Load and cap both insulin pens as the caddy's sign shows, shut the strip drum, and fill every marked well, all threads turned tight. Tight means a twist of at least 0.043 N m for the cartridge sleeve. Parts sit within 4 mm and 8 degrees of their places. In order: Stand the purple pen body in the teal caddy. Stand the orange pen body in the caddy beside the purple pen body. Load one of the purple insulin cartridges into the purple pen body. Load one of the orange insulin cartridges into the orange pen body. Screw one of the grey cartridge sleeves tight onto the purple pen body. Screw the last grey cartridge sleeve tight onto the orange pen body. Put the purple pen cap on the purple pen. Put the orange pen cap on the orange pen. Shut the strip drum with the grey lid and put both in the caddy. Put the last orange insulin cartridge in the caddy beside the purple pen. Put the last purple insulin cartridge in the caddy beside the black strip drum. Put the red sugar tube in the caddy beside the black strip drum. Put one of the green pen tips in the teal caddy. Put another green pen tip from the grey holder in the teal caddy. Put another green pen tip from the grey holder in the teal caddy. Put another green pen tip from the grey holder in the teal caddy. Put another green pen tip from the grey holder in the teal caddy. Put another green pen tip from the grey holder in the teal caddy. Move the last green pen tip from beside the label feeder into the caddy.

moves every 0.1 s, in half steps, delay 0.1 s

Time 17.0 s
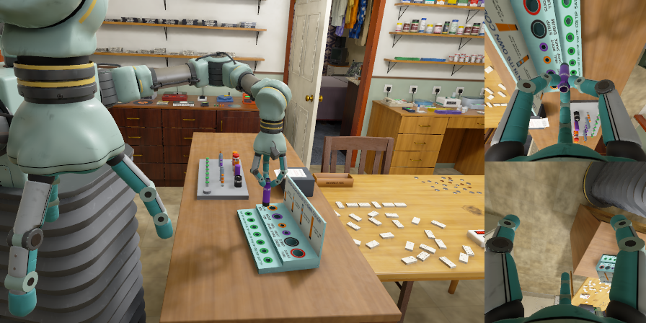C522 R460551322500600500517500599142t500418647i571541647m429541647e394490296 L521599465500600500417500444016t500514646i515492646m485492646e480530522

Li484504493
Lt500496498i485504493m516504492
hold
Lm515504493
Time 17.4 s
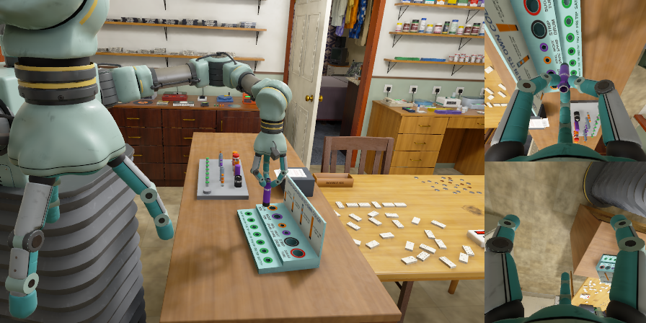C522 R460551321500600500517500598142t500418647i571541647m429541647e394490296 L521599464500600500417500445016t500514646i515491646m486491646e480530521

R496496505 Li485503493
hold
hold
Lm516504492
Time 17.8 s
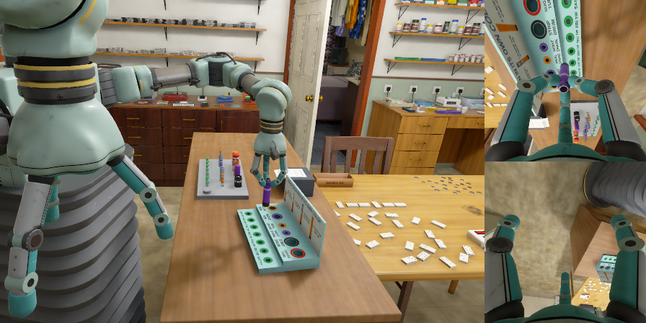C522 R460551322500600500517500598142t500418647i571541647m429541647e394490296 L521599464500600500417500445016t500514646i515491646m486491646e480530521

L499498502
L504498508500504500500i484504493
L509498517500510500500
L516498528500516500500
L521500537500522500500t500497498
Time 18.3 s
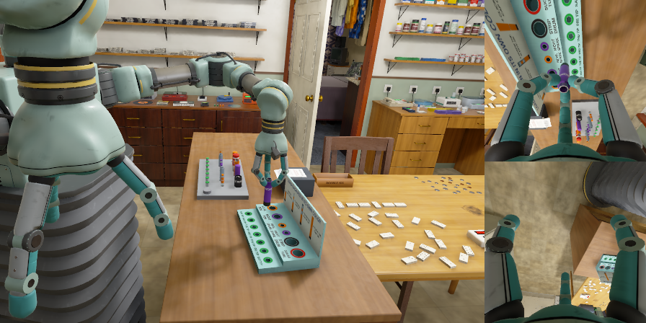C522 R460551322500600500517500598142t500418647i571541647m429541647e394490296 L522599466500600500414500448016t500514646i515491646m486491646e480530522

L528504548500528500500i484503493
L533510555500532500500
L535520553500532500500t500495498i481505490m519506490
L531530548500530500500i480506489m520506489
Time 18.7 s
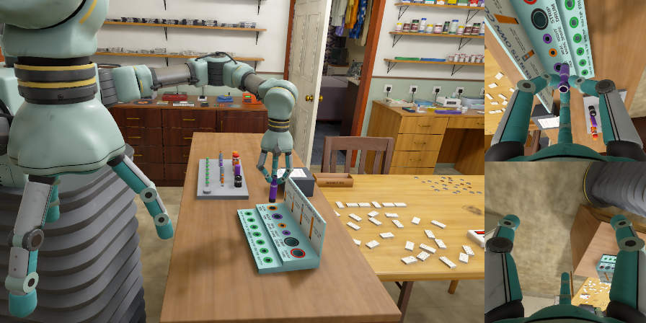C522 R460551322500600500517500598142t500418647i571541647m429541647e394490296 L528601475500600500407500464016t500514645i515491646m486491646e479530524

L525536540501524498500t500494497
L519536531501518498500t500494498i481504491m519505491
L512534520500512497500
L506530512t500495498
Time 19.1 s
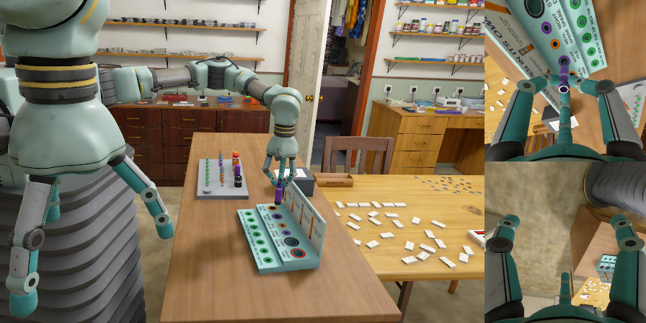C522 R460551322500600500517500598142t500418647i571541647m429541647e394490296 L532608480500600500403500476015t500513646i514491646m486491646e479534525

L501516506498504499500t500496498i482504492m518505491
L498506503t500497498i483504492m517505491
Li484504493m516504492
Lt500498499
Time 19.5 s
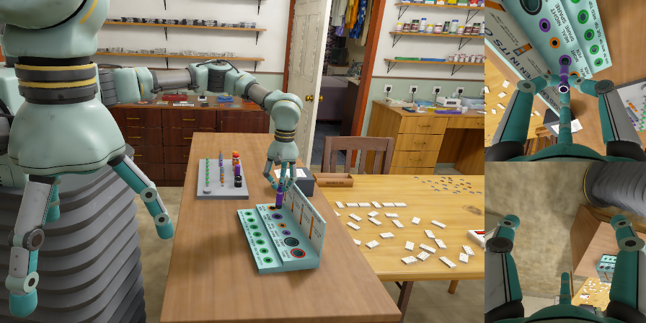C522 R460551322500600500517500598142t500418647i571541647m429541647e394490296 L533610481500600500403500478016t500514645i514491646m486491646e479535525

Lt500497499i483504492m517504492
Lt500496498i482505491m517505491
Li483504491
Lt500497499i483504492m517504492
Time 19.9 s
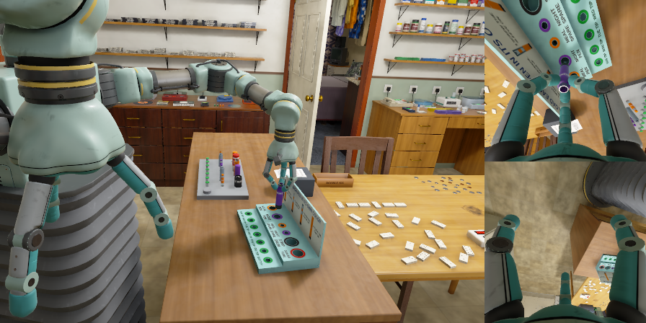C522 R460551322500600500517500598142t500418647i571541647m429541647e394490296 L533610481500600500403500478016t500514645i514491646m486491646e479535525

hold
Lt500496498m518505491
Lt500496498m517504491
Lt500497499
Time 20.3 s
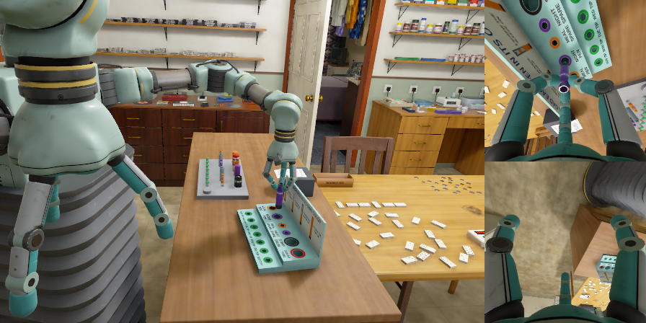C522 R460551322500600500517500598142t500418647i571541647m429541647e394490296 L533610481500600500403500478016t500514645i514491646m486491646e479535525

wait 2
Lm517504492
Li484504492
Lm516504492
hold
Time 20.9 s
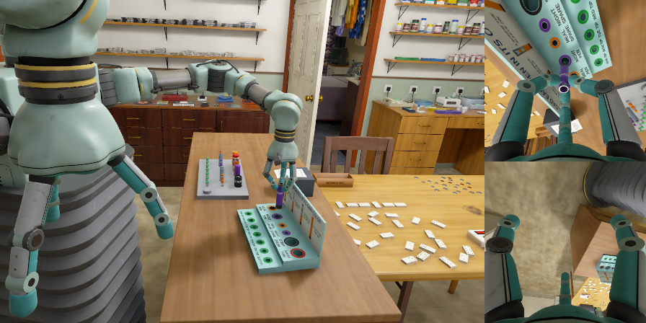C522 R460551322500600500517500598142t500418647i571541647m429541647e394490296 L533610481500600500403500478016t500514646i514491646m486491646e479535525

Li484503493m516504493
hold
Li485503493
L497500500t500498499m515504493
L498506499
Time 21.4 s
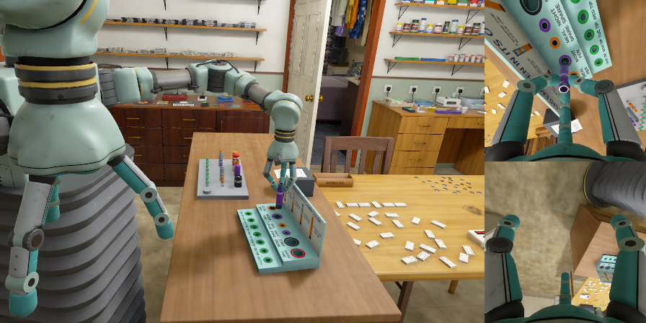C522 R460551322500600500517500598142t500418647i571541647m429541647e394490296 L533610481500600500403500478016t500514646i514491646m485491646e479535525

L498514499
L498520499502500501500
L497522500
L497522500
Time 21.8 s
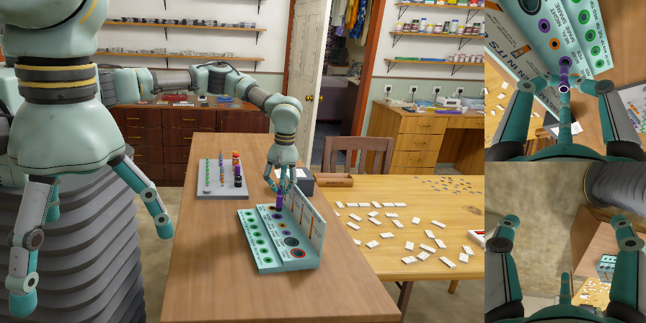C522 R460551322500600500517500598142t500418647i571541647m429541647e394490296 L533614481500600500402500478016t500514646i514491646m485491646e480537524

L497518500
L498510499
hold
hold
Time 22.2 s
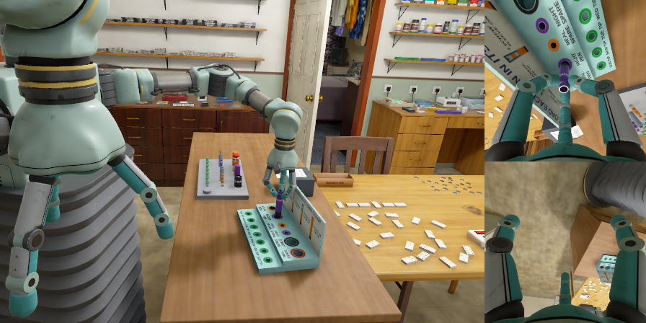C522 R460551322500600500517500598142t500418647i571541647m429541647e394490296 L533616481500600500403500478016t500514646i514491646m485491646e480538524

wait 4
L498500503
L496504505497500500500
L497508508496500502500
L497510508
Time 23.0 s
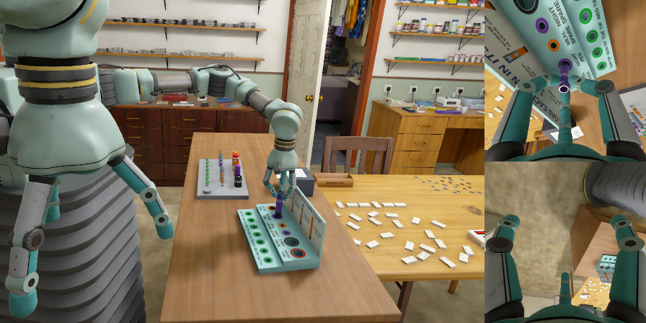C522 R460551322500600500517500598142t500418647i571541647m429541647e394490296 L533617481499600499403499478016t500514646i514491646m485491646e480539524

L498510506
L498512503
L496512502
L497512500
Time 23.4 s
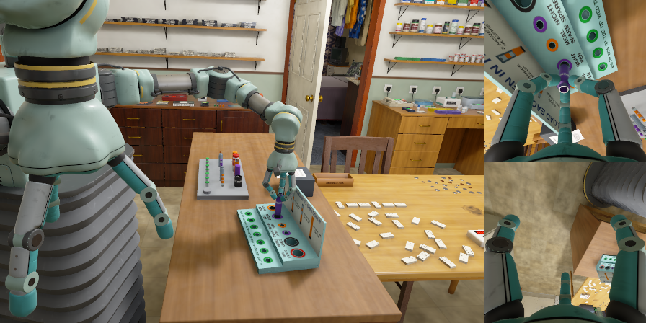C522 R460551322500600500517500598142t500418647i571541647m429541647e394490296 L533619481499600499403498478016t500514646i514491646m485491646e480540524

L497512500
L497512500
L497512500
L499512502
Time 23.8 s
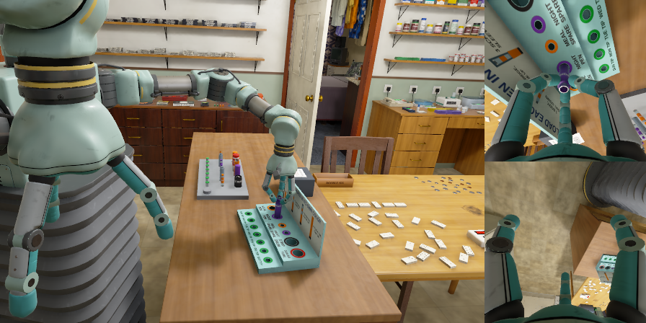C522 R460551322500600500517500598142t500418647i571541647m429541647e394490296 L533622481499600499403498478016t500514646i514491646m485491646e480542524

L499512502
L496512502
L496512502
L496512502m516504492
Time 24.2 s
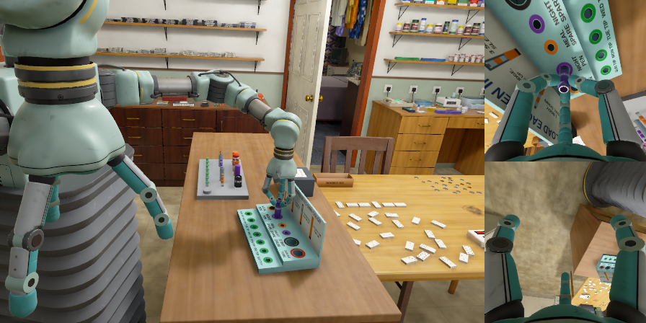C522 R460551322500600500517500598142t500418647i571541647m429541647e394490296 L533625481499600499403499478016t500514646i514491646m485491646e480544524

L499512502
L497498500
Lt500497499i484503493
L498496503
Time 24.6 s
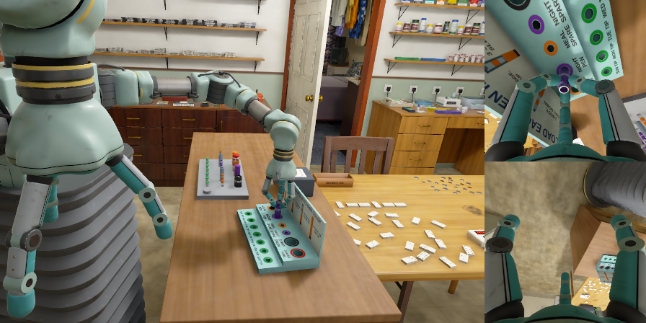C522 R460551322500600500517500598142t500418647i571541647m429541647e394490296 L533625481499600499403499478016t500515646i514492646m486492646e480544523

hold
hold
hold
L496488502
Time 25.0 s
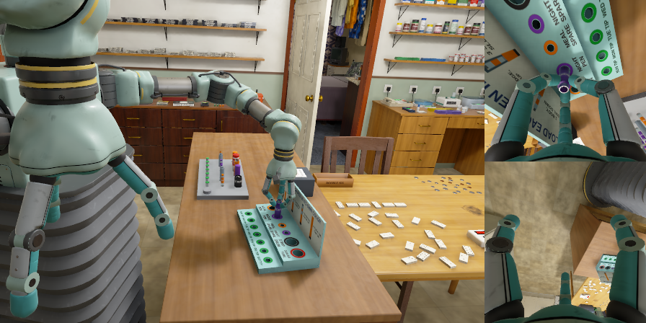C522 R460551322500600500517500598142t500418647i571541647m429541647e394490296 L533625481499600499403499478016t500514646i514492646m486492646e480544524

L497478500
L499470502
L499468502
L498468503
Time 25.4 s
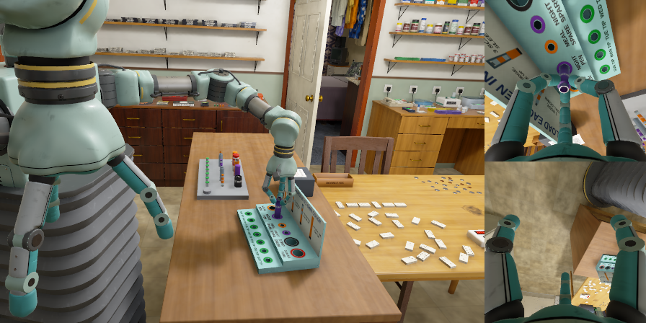C522 R460551322500600500517500598142t500418647i571541647m429541647e394490296 L533621481499600499402499478016t500514646i514492646m486492646e480542524

L497468500
L497476500
hold
L497494500499500502500
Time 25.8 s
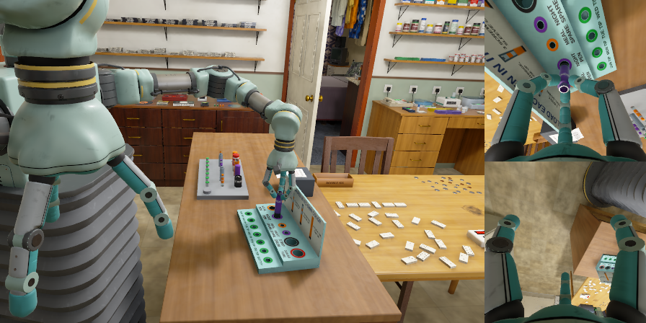C522 R460551322500600500517500598142t500418647i571541647m429541647e394490296 L533617481499600499403499478016t500514646i514492646m486492646e479539525

hold
hold
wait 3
L497498500501500498500
L497500500500500497500
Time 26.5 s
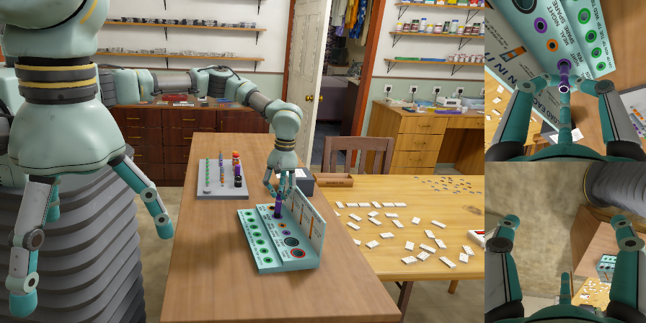C522 R460551322500600500517500598142t500418647i571541647m429541647e394490296 L533617481498600498403498478016t500514646i514492646m486492646e479540524

L497504500501500496500
L496508502
L497510500
L499512502i485503493
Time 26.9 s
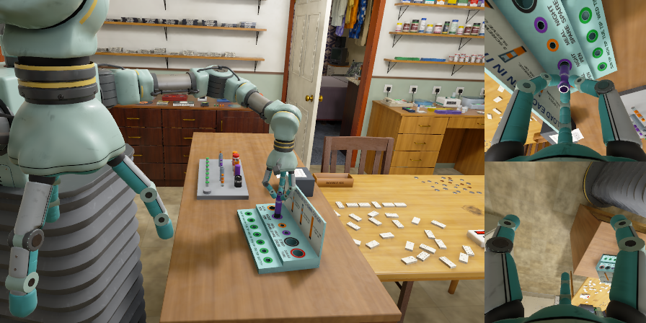C522 R460551322500600500517500598142t500418647i571541647m429541647e394490296 L533618481500600499403500478016t500514646i514492646m486492646e479540525

L499512502
L497512500
L497512500
L497512500
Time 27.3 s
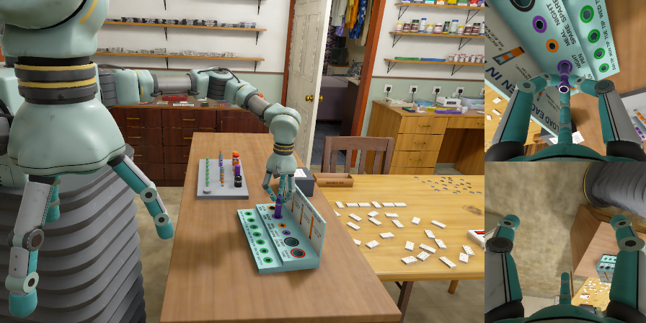C522 R460551322500600500517500598142t500418647i571541647m429541647e394490296 L533621481500600499403500478016t500514646i515492646m486492646e479542525

L498512503t500497498
L498510503
L499512502i484503493
L497512500t500496498i482504491m519505491
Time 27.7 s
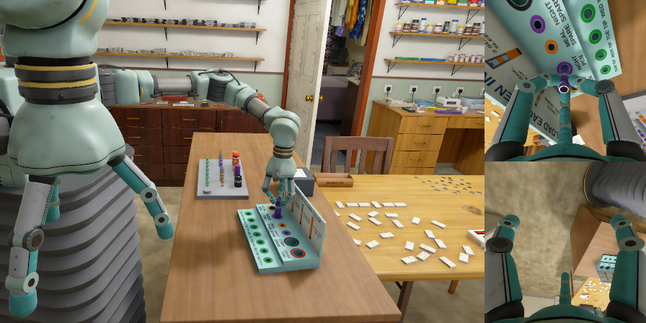C522 R460551322500600500517500598142t500418647i571541647m429541647e394490296 L533624481500600499402500478016t500514646i515492646m486492646e479543524

L497512500t500494498i480505490m520506490
L496510502t500494497i479506489m521506489
L497498500i481505491m519505491
hold
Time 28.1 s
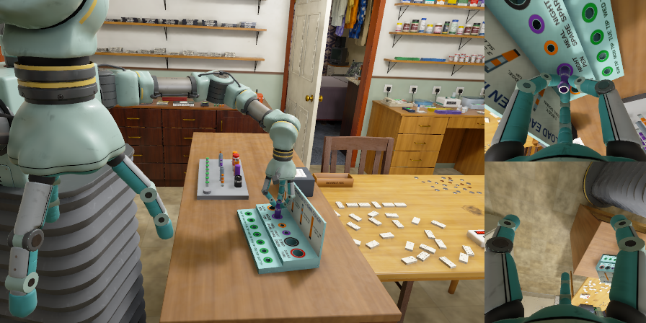C522 R460551322500600500517500598142t500418647i571541647m429541647e394490296 L533625481500600499403500478015t500514645i514492646m486492646e480544524

Lt500495498i481504491
L499498502
hold
hold
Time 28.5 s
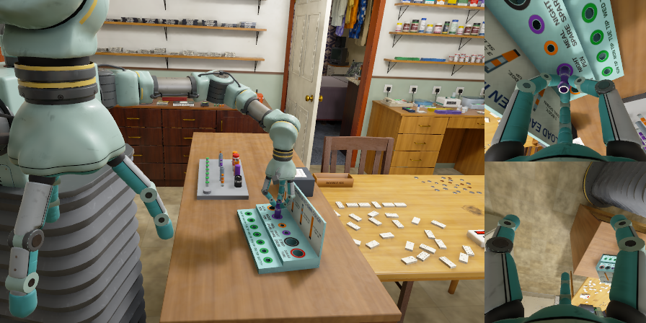C522 R460551322500600500517500598142t500418647i571541647m429541647e394490296 L533625481500600499403500478016t500514645i514491646m486492646e480544524

L498488503
L498478503m519504491
L498468503i482504492
L497466500t500496498m518504491
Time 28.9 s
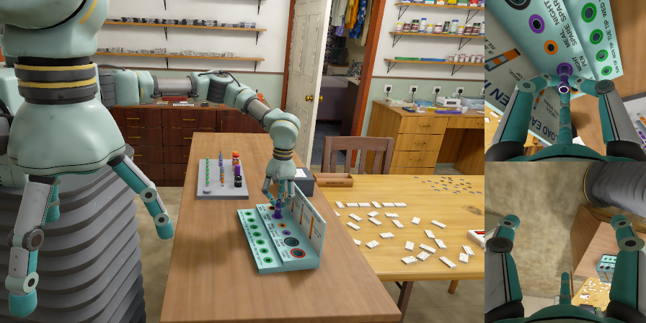C522 R460551322500600500517500598142t500418647i571541647m429541647e394490296 L533624481500600499403500478016t500514646i514491646m486491646e480543524

L497464500
L497466500i482504492
hold
L497488500t500497499i483504492
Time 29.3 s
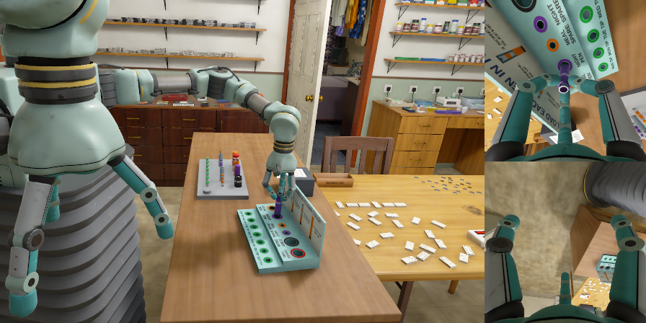C522 R460551322500600500517500598142t500418647i571541647m429541647e394490296 L533618481500600499403500478016t500514645i514491646m486491646e479539525

hold
hold
Lm517504492
Li484503492m516504492
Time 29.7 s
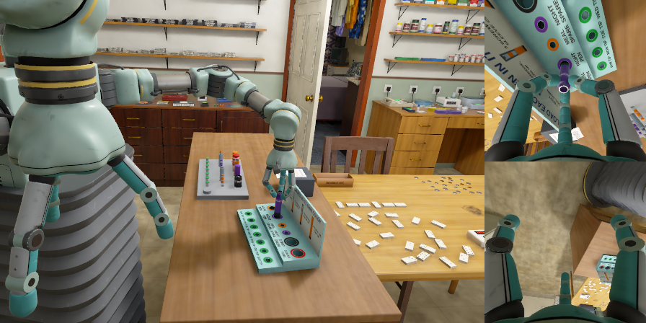C522 R460551322500600500517500598142t500418647i571541647m429541647e394490296 L533617481500600499403500478016t500514646i514491646m486491646e479539525

hold
Li484503493
hold
hold
